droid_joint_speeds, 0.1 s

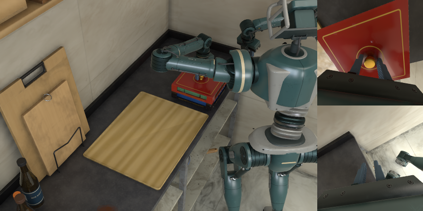R joints 106 -1 -101 94 -90 95 142, 416 37 165, 27 -27 -92, -76 -65 -3, 22. L joints 111 78 -117 131 90 -82 78, 326 305 107, -1 0 -100, 43 -90 0, 39. Torso joints 319. Base. Camera -1218 659 1301, 74 -7 -66, -9 -100 0

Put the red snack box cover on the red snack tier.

[0.00, 0.00, 0.00, 0.00, 0.00, 0.00, 0.00, 0.80, 0.00, 0.00, 0.00, 0.00, 0.00, 0.00, 0.00, 0.58, 0.000, 0.000, 0.000, 0.00]
